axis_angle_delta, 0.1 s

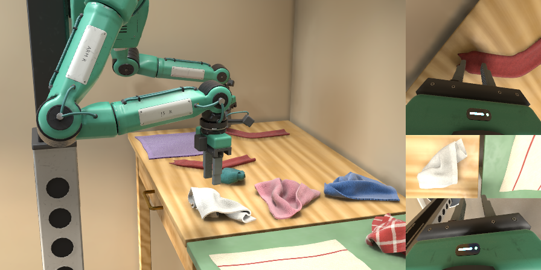R 254 -397 297, -2 1 -100, 18 -98 -1, 38. L 550 462 174, 12 7 -99, 58 -81 1, 36. Base. Camera -136 -1748 846, 25 92 -30, 97 -26 0

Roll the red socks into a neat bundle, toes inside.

right position: 0.0 0.0 0.0; rotation: 0.89 -0.45 -0.05 0.1
left position: 0.1 0.1 -1.0; rotation: 0.64 -0.76 -0.12 0.2
base: 0.0 0.0 0.0
